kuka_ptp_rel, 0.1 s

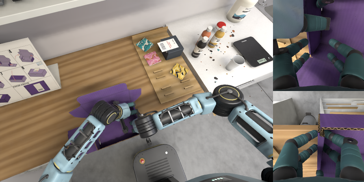R joints 69 1 -94 95 57 -89 0, 376 93 940, 21 0 -98, -8 100 -1, 7, tips 18 -8 129, 19 16 129, -19 13 130, -19 -8 129. L joints 45 55 -56 117 74 -73 -33, 440 130 983, 13 -40 -91, -3 91 -41, 42, tips 19 30 131, 19 -29 131, -19 -29 131, -19 29 131. Torso joints 787. Base. Camera 276 148 1638, 37 -12 -92, -29 -96 1

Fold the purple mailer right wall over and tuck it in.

R: GRIP(5.7)
L: PTP_REL {A1 0.00, A2 -0.10, A3 -0.05, A4 -0.47, A5 0.36, A6 0.03, A7 -1.14}
L: GRIP(42.9)
